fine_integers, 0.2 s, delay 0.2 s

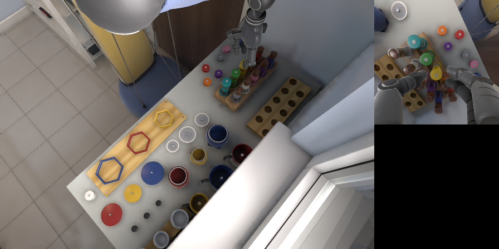R 654 60 944, 0 0 -100, -79 62 0, 43, tips 0 -33 176, 15 32 178, -15 32 178. Base. Camera 866 -470 1655, -26 24 -94, 76 65 -4
65404,5971,94433,-13751,28246,-46,4270,0,-3307,17595,1517,3212,17766,-1517,3215,17787,0,0,0

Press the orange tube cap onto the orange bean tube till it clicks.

59665,-22,92001,-13781,28288,-41,4300,0,-3378,17674,1517,3277,17760,-1517,3174,17778,4,4,4
